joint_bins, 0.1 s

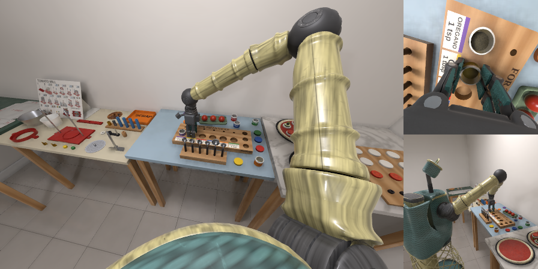R joints 131 34 31 106 -61 -54 -10, 729 -239 54, 1 0 -100, 82 -57 1, 39. Torso joints 555. Base. Head -24 41. Camera 127 -35 591, 69 -31 -66, -41 -91 0

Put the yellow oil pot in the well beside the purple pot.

128 128 128 128 128 128 128 132 128 128 128 128 128 128
